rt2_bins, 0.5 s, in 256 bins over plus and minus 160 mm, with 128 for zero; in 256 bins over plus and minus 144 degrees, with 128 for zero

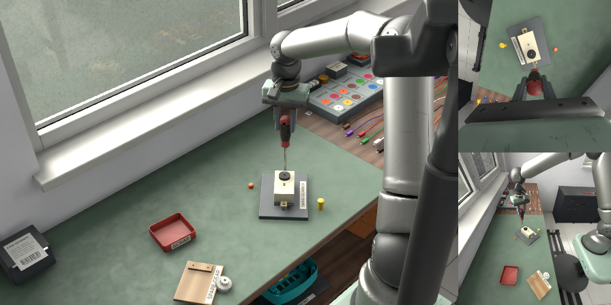R 528 -198 200, -1 2 -100, 87 50 0, 28. Base. Camera -283 645 1026, 62 -49 -61, -66 -75 -6

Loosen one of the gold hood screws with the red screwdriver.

0 128 128 128 128 128 74 211 128 128 128
